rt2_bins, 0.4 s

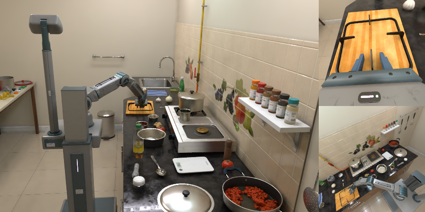R 704 -439 43, 76 2 -64, 1 -100 -1, 45. Base. Camera -1747 -296 861, 94 -12 -31, -12 -99 3

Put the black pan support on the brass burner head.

0 129 128 125 128 128 128 152 128 128 128
